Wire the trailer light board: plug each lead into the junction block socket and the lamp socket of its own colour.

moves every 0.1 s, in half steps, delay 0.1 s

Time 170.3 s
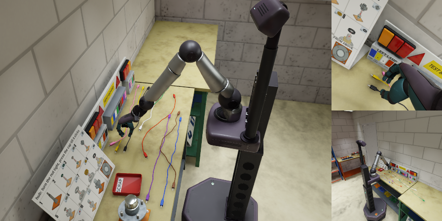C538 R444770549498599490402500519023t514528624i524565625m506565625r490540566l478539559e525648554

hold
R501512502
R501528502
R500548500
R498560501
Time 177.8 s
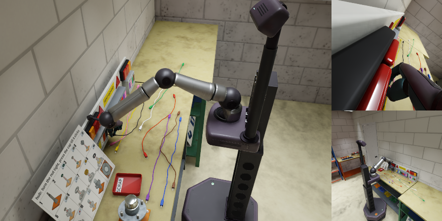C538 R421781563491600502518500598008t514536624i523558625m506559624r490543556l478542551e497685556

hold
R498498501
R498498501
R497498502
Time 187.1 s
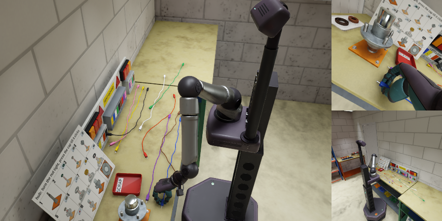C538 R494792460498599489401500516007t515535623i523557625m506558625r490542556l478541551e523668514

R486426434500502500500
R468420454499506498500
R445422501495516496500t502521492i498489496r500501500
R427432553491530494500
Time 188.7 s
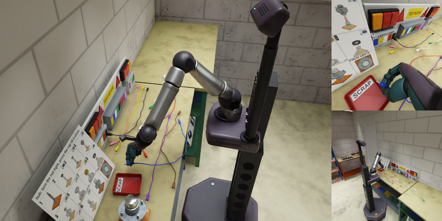C538 R453771502478591464469528591007t515535623i523557625m507558625r490543556l478541551e517657545

R416528611482572512500
R408536595485560510500
R403542574490544510500e451562510
R405544549495526506500e451570502
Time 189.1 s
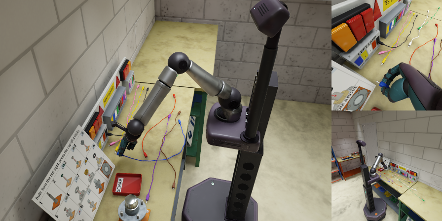C538 R436776522456584468508539592007t515535623i523557625m507558625r490543556l478541551e509664551

R423538529498512504500
R444528514
R468516510
R485508506
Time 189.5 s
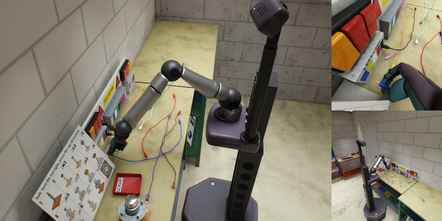C538 R424782527452583471515540590007t515535623i523557625m507558625r490543556l478541551e504672551

hold
hold
hold
hold
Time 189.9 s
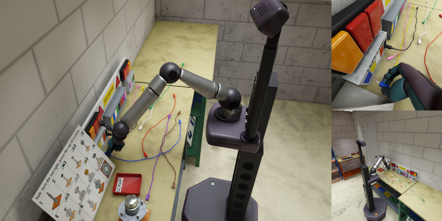C538 R421784528452583471515540590007t515535623i523557625m507558625r490543556l478541551e503674551

R495494503498496489500
R487492506496490476500
R477488513493484461500
R473490514491480455500
R475490513492482460500
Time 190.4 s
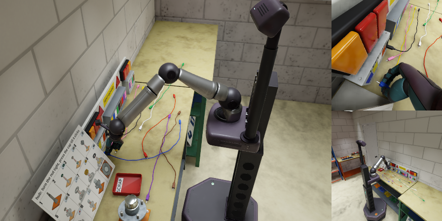C538 R420783528462587468516540590007t515535623i523557625m507558625r490543556l478541551e501677555

R480492509494486470500
R487494506
R492496506
R495498503499500498500
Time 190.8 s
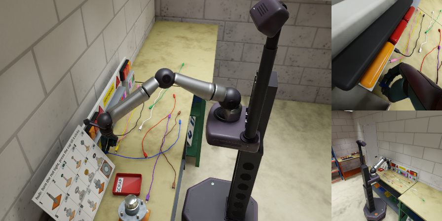C538 R416782530483591462516540590007t515535623i523557625m507558625r490543556l478541551e496687559

R497498502
R497498502
hold
R498498501
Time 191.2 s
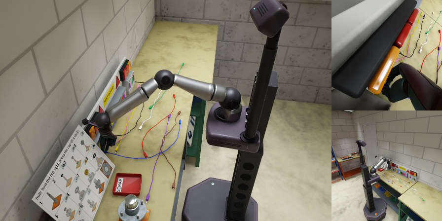C538 R415782530483591462516541590007t515535623i523557625m507558625r490543556l478541551e496688558

R497498502
R495498503
R495498503
hold
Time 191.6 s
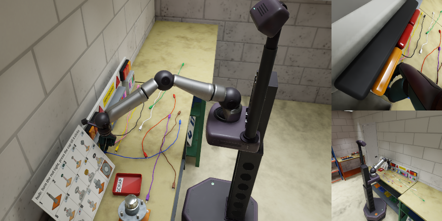C538 R415782530483591462516541590007t515535623i523557625m507558625r490543556l478541551e496689558

hold
hold
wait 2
R495496503501502504500t506532485i497484493m498485492
R492496503500502507500t507540478i496480490m498480489
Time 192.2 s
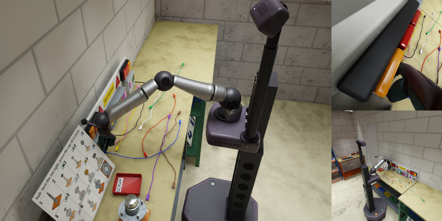C538 R414782530484591462516541590007t514535623i523557625m506558625r490543556l478541551e496690558

R486496505t508540477i496479490
R483496507t508541476i494479490m500479488
R477494506
R476490507
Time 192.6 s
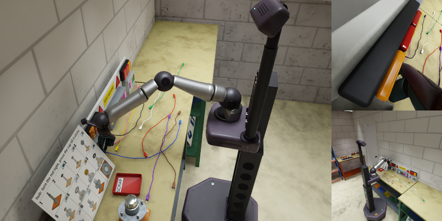C538 R413782531482591462516541590006t513536623i527555625m507558625r490543556l478541551e495691558

hold
R479492505
hold
hold
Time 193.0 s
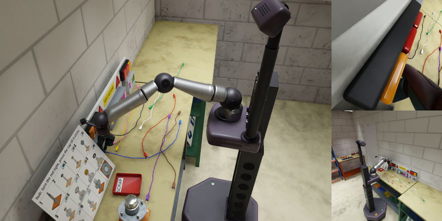C538 R413782531482591462517541590006t512536623i527555624m506558625r490543556l478541551e495692557

hold
R485492503
R492494503t507532485i493485493m499484492
R498496501t502512496i497495498m500494497
R504498502501500504500t500499500i501501500m500501500
R506498501t501497500i502502500m499503500
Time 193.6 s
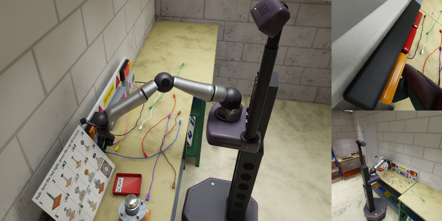C538 R412782531482591462516541590007t511535623i525556625m507558625r490543556l478541551e495691558

Rt501497500i502503500m499504500
hold
R504498502i501502500m500500499
R506498501i501502500m500499500
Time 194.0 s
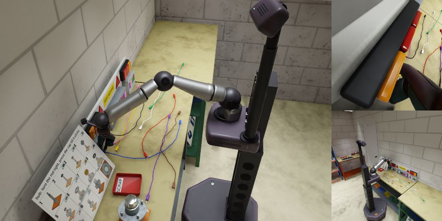C538 R413782531480591462516541590014t511532623i527558625m506562625r490543556l478541551e496690558

R511498498500502500500
R518498495500504500500i501502500
R522500490500506500500t504503501i496497501m500496501r500497510l501498509
hold
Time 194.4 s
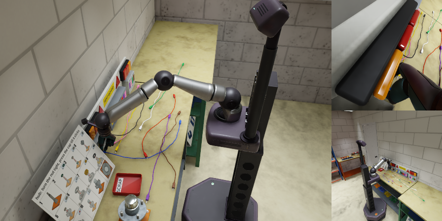C538 R414782530480591463517541590014t511532623i528560625m506561625r490543557l478541551e496688558

Rt503504501i496495500m500495500l500499506
Rt501500500i499499499m500494499
R503498501m500497500
R498496501t502518494i498490497m500493496r500500499l500500499
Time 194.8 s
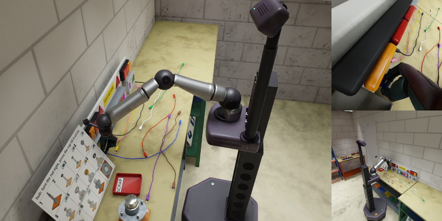C538 R415783529479591463519541590009t515533625i524558626m506557626r490540566l479539559e496688558

R496494501t504534485i496482494m499486492r500500497l501500497
R490494500t504534484i496482493m499486491
R486494500t505536482i496480491m499483490r500500497l501501497
R481494504t505538479i496477489m498481488r500500497
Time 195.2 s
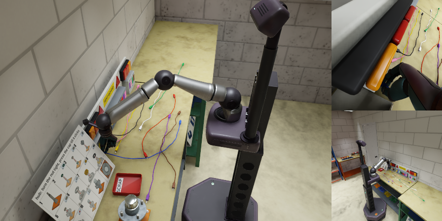C538 R415782529480591463519540590006t515536624i523558626m506556625r490540564l479539557e496688558

R478492503t507543475i494475488m499478487r500500497l500500498
R475490503r500500497l500500498
R471488503i495474488r500500497l500500498
Rt508542474m499477486l500501498
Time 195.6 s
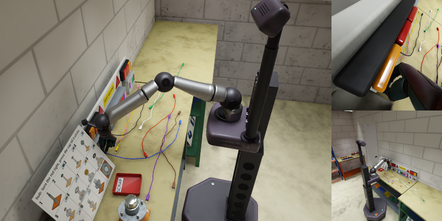C538 R415782529481591463520540590005t514538624i524558626m505556626r490540560l479540554e495691557

R472490505499500506500
Rt508542474i494473487m499476486r500501498l500501498
hold
hold
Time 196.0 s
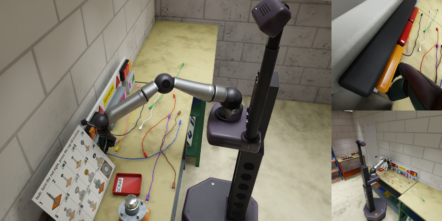C538 R415782529482591463520540589004t514538623i524558627m505557626r490540557l478541552e495692556

R478492508r499502499
R485492510
hold
hold
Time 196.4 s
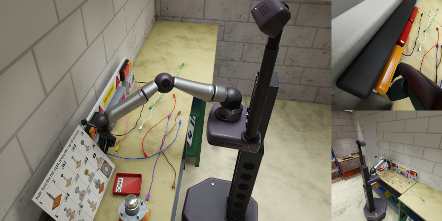C538 R415782529482591463520540589004t514538623i524558626m505557626r490542556l478541551e495692557

R480492509
R477490509
R472490509
R471490508
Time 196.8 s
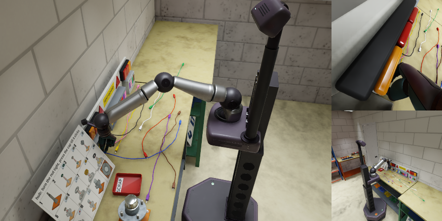C538 R414782530481591463520540589005t514538623i524558626m506557626r490542556l478541551e495691557

R477494506
hold
hold
hold
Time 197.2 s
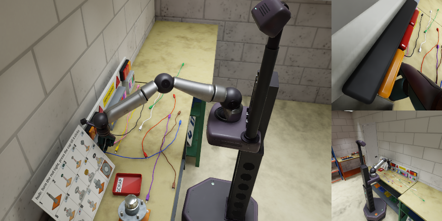C538 R414782530482591463520540589005t513538623i524558626m506557626r490542556l478541551e495692557

R486494505e504492495
R493496505
R501496502
R508498502t508542476i494474488r500501500
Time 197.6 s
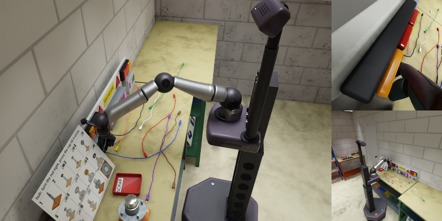C538 R414782530481591463520540589005t514538624i524558626m506557626r490542556l478541551e495691556

Rt505532484i496480491m499483490r500500502l500500501
R504498502t502510496i498496497m500497496r500498506l501498505
Rt500493500i499507499m500508499
Rt500491501i499507499m501509500r500499507l501498506
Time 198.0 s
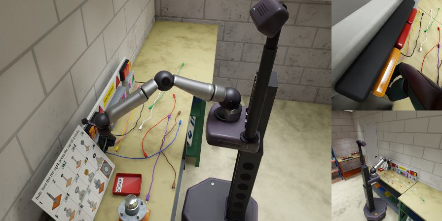C538 R414782530480591463519541589009t515536623i524560626m506559624r490541561l479540555e496689557

R502496503t500490501i499507500m501509501
R504494502t500495501i499503500m500503501r500500502l500500503
R511482502500498500500t500499500r500500501
R523468501503492501500i500499500
